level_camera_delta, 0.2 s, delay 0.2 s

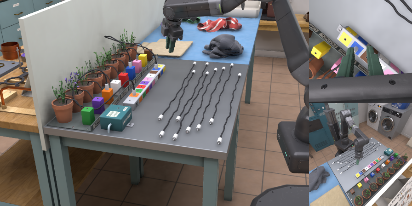R 53 501 1594, -11 94 31, 38 33 -87, 20. Base. Camera 640, -1 43 90, 100 3 0

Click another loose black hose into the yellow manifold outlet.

R546517516513481474500
